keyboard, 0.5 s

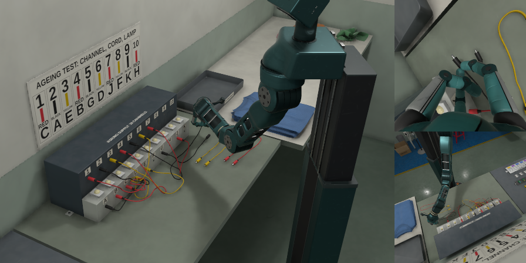R 56 1161 1905, 0 89 46, -2 46 -89, 16, tips 0 29 104, 8 5 149, -9 5 149. Base. Camera 2009, 1 53 84, 100 -3 0

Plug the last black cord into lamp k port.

> d55 r108 w38 i21 q4 j2 x15
